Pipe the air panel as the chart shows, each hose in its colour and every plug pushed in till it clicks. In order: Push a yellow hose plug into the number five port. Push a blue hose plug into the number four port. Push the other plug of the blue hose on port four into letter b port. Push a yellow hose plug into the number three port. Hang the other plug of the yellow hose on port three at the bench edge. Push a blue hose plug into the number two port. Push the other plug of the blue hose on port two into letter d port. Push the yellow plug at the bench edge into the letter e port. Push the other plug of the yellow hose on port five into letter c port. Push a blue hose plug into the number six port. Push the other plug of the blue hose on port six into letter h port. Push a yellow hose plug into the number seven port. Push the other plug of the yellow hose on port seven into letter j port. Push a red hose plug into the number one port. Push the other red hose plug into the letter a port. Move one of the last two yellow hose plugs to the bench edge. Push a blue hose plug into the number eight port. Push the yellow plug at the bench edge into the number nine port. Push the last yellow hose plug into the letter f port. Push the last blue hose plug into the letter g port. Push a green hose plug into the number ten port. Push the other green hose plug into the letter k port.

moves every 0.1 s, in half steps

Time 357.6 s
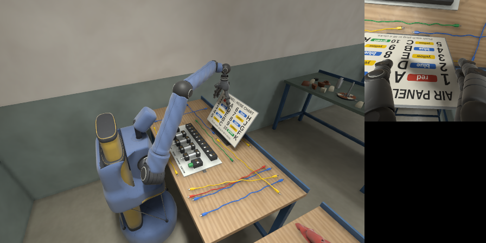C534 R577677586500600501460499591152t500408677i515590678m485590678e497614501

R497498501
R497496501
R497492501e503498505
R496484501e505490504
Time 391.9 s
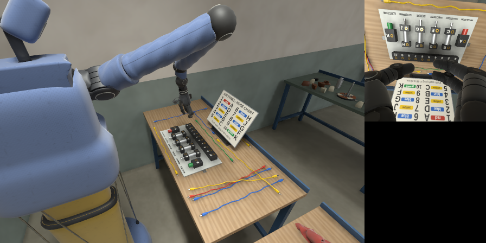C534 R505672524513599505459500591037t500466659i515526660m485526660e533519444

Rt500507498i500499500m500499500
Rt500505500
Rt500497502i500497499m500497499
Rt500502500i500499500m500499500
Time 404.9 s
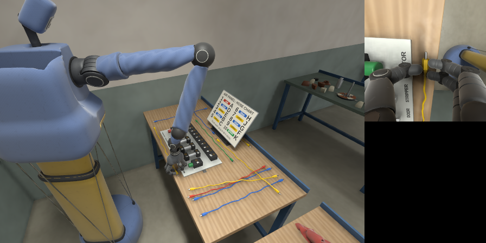C534 R485746460501600501408501461009t500483657i515514660m485514660e521556475

Rt500503501i500495500m500495500
Rt500498501i500500499m500495500
Rt500501500i500498498m500499499
Rt500504498i500496497m500497497
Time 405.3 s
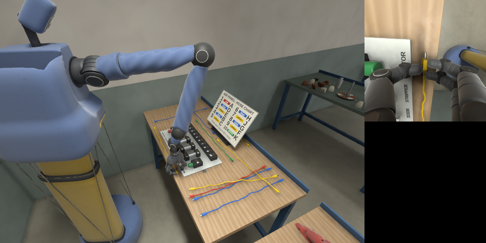C534 R485746460500600501408501461006t500483658i515513660m485510661e521556475

Rt500507497i500493497m500496497
R498502499t500508497i500492497m500494497
R498498499
R497492501t500508496i500491496m500493496e500496509
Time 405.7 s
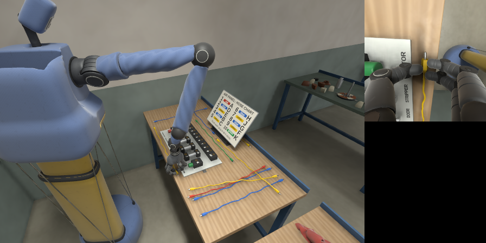C534 R485746460500600501408500461005t500484658i515513660m485510660e521556475

R497484501t500509496m500493497e499490513
R497480501e498488510
R498484499
hold
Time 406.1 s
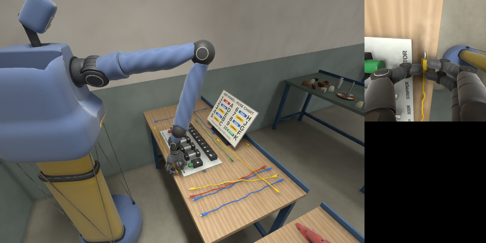C534 R485743460500600500408500461005t500484659i515512660m485510660e521553477

hold
hold
R499482497e499488508
R501462494500498500500e495466511
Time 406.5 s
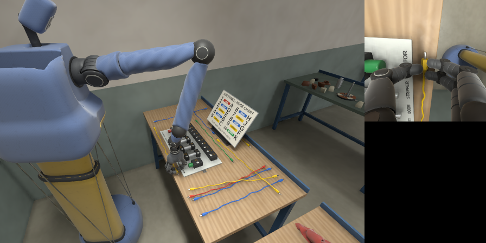C534 R485742460499600500408500461005t500484659i515512660m485510660e521552477

R503438488500494500500e487440499
R505422485500488500500e479418482
R510402476500482500500
R515390471500478500500
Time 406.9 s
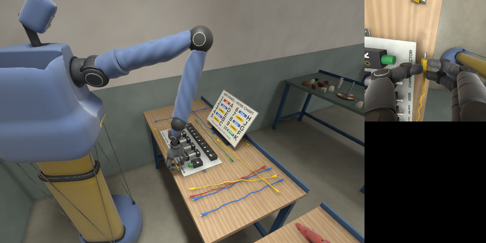C534 R487727456500600500411500454005t500484659i515512660m485510660e516535474

R518386469500474500500
R519388467502472501500
R521390466502470501500e444390489
R523390467501468503500e439394495
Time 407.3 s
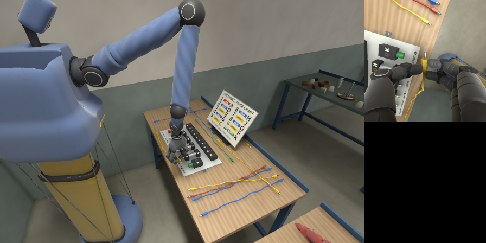C534 R491703449500600500422500437005t500484659i515512660m485510660e505510472

R523390467499468502500e439400506
R524390465500466500500
R525392467502466501500
R525392467502466501500
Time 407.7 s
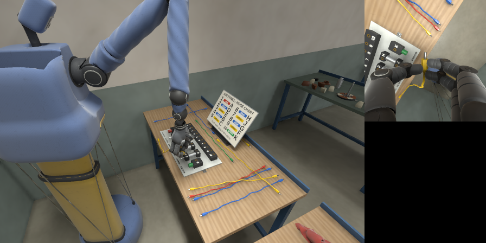C534 R496681442500600500440500420005t500484659i515512660m485510660e491489474

R527392468500464500500
R527392468500464500500
R528392471501466503500
R528392471501466503500
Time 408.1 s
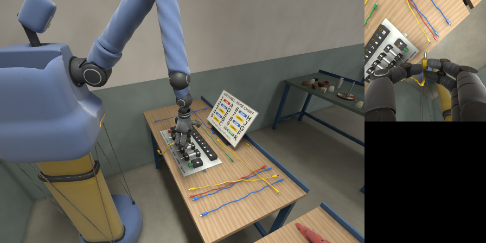C534 R502659435500600500462500408005t500484659i515512660m485510660e476473480

R529390473500466500500
R528388475500468500500e448460539
R529388478502470501500e470478568
R530388480502472501500e492500593
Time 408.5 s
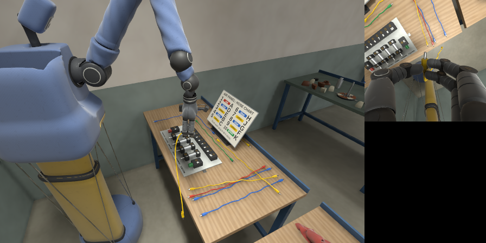C534 R509636430500600500485500401005t500484659i515512660m485510660e465463490

R532386486500474500500e503510597
R532388492500476500500e503512582
R527400494502482501500e505512563
R519418495502488501500e508514543
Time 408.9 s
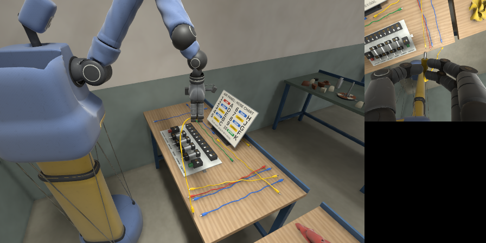C534 R515613428500600499502499400005t500484659i515512660m485510660e463464509

R512440497502494501500e509512526
R510458498e510510513
R505478498502500501500e510508502
hold
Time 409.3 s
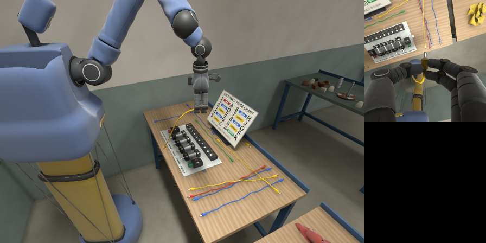C534 R518604428500600500505500400005t500484659i515512660m485510660e463465514

hold
hold
hold
hold
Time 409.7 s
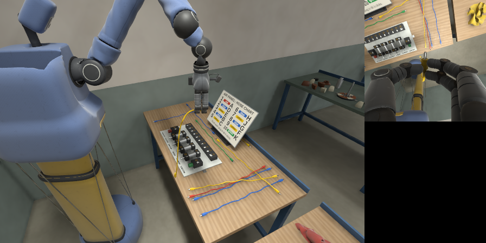C534 R518604428500600500505500400005t500484659i515512660m485510660e463465514

hold
R494498498
hold
hold
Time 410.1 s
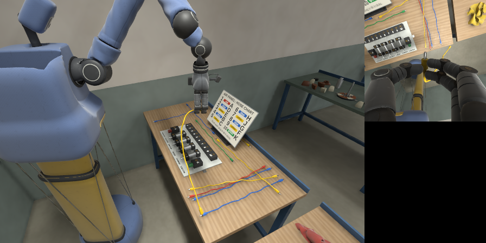C534 R518604428500600500505500400005t500484659i515512660m485510660e463465514

hold
B501498500
B503493501
B505486501
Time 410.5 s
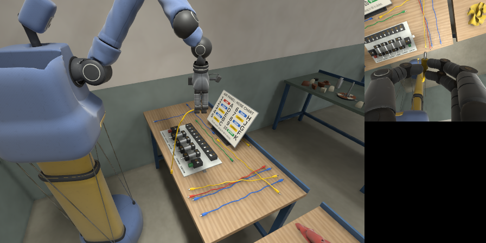C534 R518604428500600500505500400005t500484659i515512660m485510660e464465514

B508479502
B511472502
B513466503
B514462503
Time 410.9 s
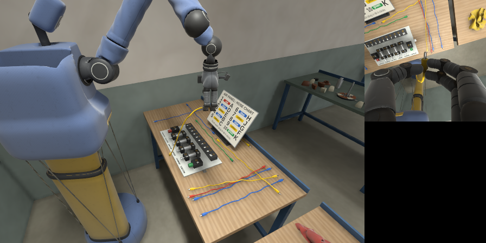C534 R530604434499600500506500400005t500484659i515512660m485510660e475465520

B515460503
B516460503
B515461504
B514464504
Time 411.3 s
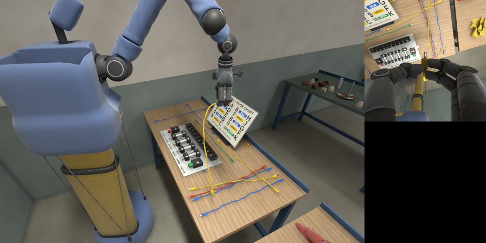C534 R546604444500600500507500400005t500484659i515512660m485510660e489465529

B512468503
B510474502
B508480501
B505488501
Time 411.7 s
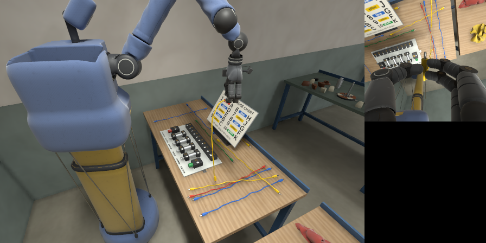C534 R557604450499600500507500400005t500484659i515512660m485510660e500465535

hold
hold
hold
Ri500492496m500493495
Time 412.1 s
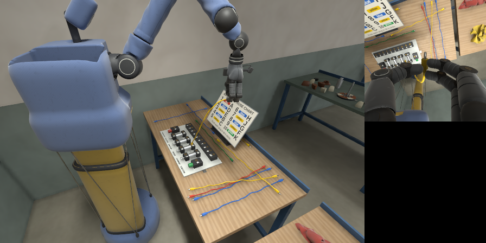C534 R558604451500600500507500400005t500484659i515512660m485510660e501465536

hold
hold
hold
hold
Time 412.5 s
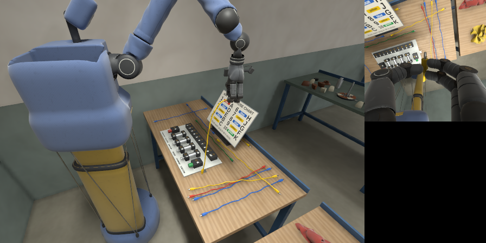C534 R559604451499600500507500400005t500484659i515512660m485510660e501465536

hold
R498512504e532526513
R502534510500498500500e557552529
R514556517500496500500e578576541
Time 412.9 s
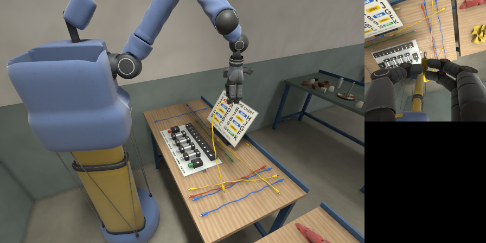C534 R558606451500600500508500400005t500484659i515512660m485510660e506470539

R527570523500494500500e576576531
R539582529500492500500e567566513
R550588534501488498500e557556500
R559586534501486498500
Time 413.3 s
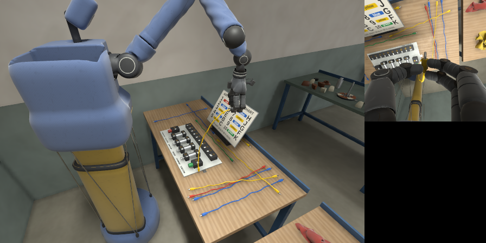C534 R565622457499600500513500401005t500484659i515512660m485510660e519483544

R565582535501484498500
R571580537501484498500
R577580538501484498500
R582578538501484498500
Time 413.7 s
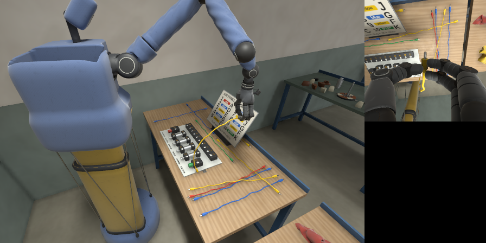C534 R582642466498600500525501403005t500484659i515512660m485510660e529493542

R582576536499484497500
R582576536500484496500
R582574536500486496500
R582574536501488498500
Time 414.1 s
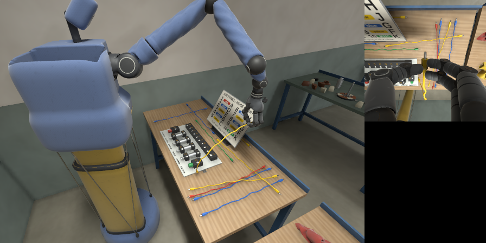C534 R599659474499600500535500406005t500484659i515512660m485510660e538505540

R582576536501490498500
R581580535
R581580533
R578582532
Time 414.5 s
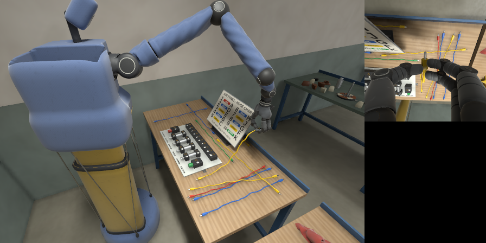C534 R616676481498600500539501408005t500484659i515512660m485510660e546519535

R576584531
R573586532500500496500
R573586532
R572588531
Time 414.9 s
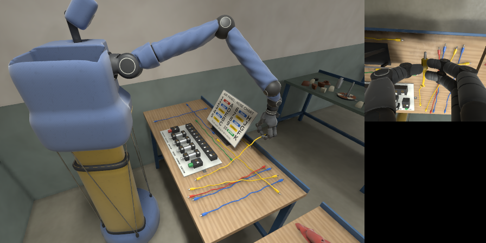C534 R630692487499600500539501408005t500484659i515512660m485510660e554536529

R571590528
R569592528
R568592529
R568592529
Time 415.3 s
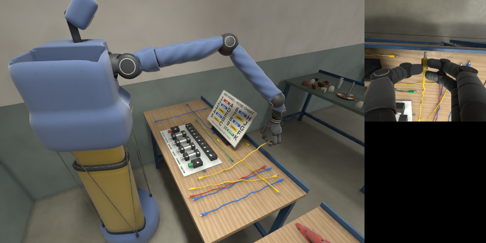C534 R647714494498600500539501408005t500484659i515512660m485510660e560557522

R568588529
R561576526
R553560524
R540538519
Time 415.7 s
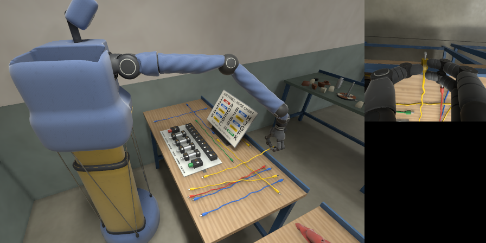C534 R660731499499600500539501408005t500484659i515512660m485510660e562583515

R526522514
R512506508
R500500504
hold
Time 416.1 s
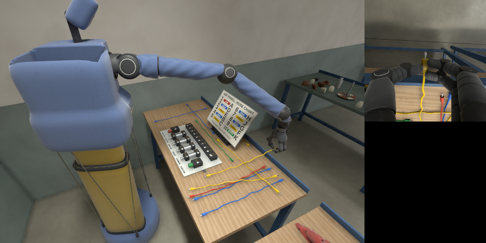C534 R664735501500600500539500408005t500484659i515512660m485510660e561593513

hold
Rt500507496i500494498m500494497
Rt500502499i500498499m500498499
Rt500499500i500501500m500501500
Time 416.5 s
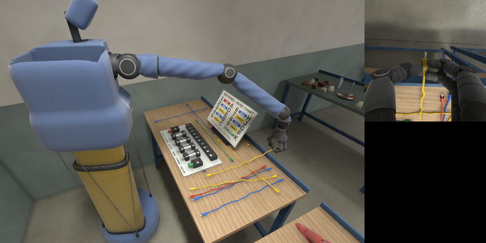C534 R665735501500600500539500408005t500484659i515512661m485510660e561593513

Rt500498500i500502500m500502500
Rt500496500i500504500m500504500
Rt500495500i500505500m500505500
Rt500489501i500512500m500514500
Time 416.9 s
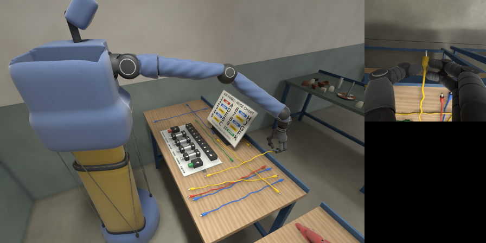C534 R665735500500600500539500408012t500480659i515516661m485514660e561593513

Rt500492500
hold
hold
hold
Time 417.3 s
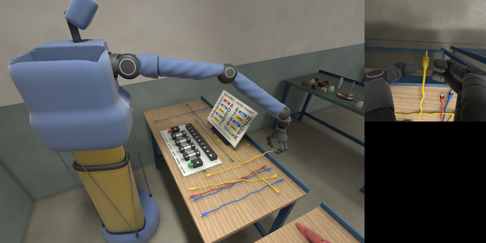C534 R665735501500600500539500408032t500472659i515526661m485526660e561593513

Rt500501500
Rt500501500
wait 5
R491494505
R492484503
R492472498
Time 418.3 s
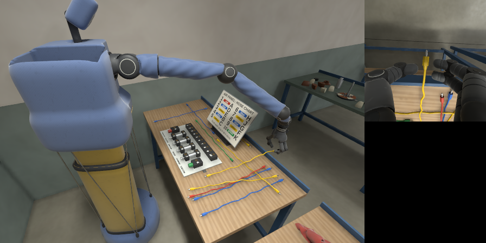C534 R665734500500600500539500408031t500473659i515526661m485526660e561592513

R491458487
R488456474
R484462464
R478476457
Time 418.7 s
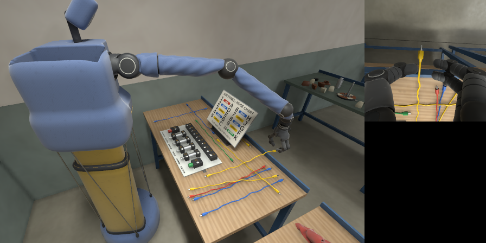C534 R664727495500600500539500408031t500473659i515526661m485526660e562585514

R479488464
R483492475
R488494488
hold
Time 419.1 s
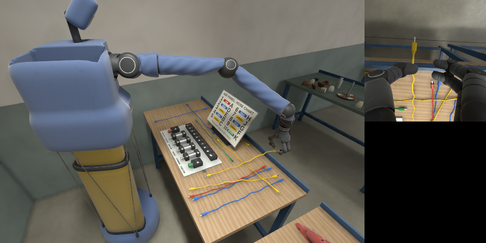C534 R661725489500600500539500408031t500473659i515526661m485526660e562584514

hold
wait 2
R492496503
R493496506
hold
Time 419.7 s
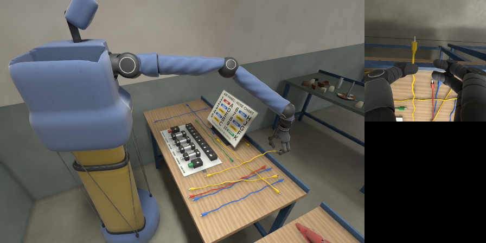C534 R661725489500600500539500408031t500473659i515526661m485526660e562584514

hold
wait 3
R493496501
hold
hold
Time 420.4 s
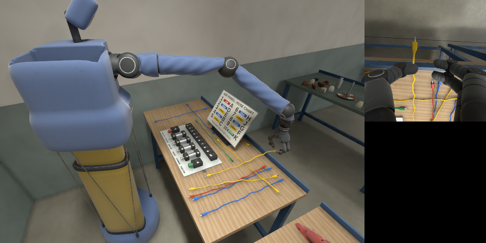C534 R661725490500600500539500408031t500473659i515526661m485526660e562583514

hold
R502498514500500496500
R511500525501502489500
R512500530501504478500
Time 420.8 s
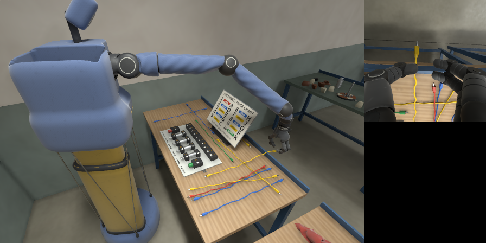C534 R663726493505600501538499408031t500473659i515526661m485526660e562581515

R505502527500506467500
R503500526500506458500
R503504526499508449500
R505510527500508443500
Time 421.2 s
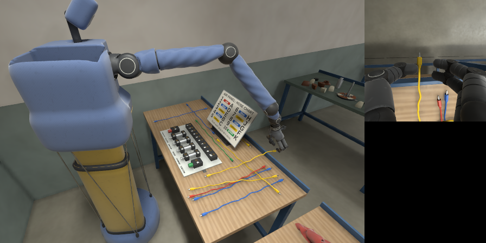C534 R665727498530595501533491406031t500473659i515526661m485526660e561566521

R504520529503508442500
R502528525502506448500
R498532514501504465500
R494528504501502483500
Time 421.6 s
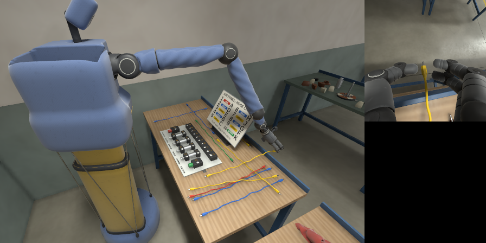C534 R667733503561580500523482404031t500473659i515526661m485526660e561567522

R494516499
hold
hold
hold
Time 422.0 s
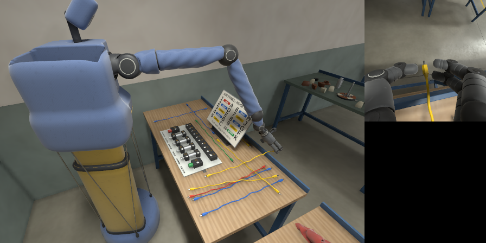C534 R667734503562579501523482404031t500473659i515526661m485526660e561569522

hold
hold
R501498498
R502498496
hold
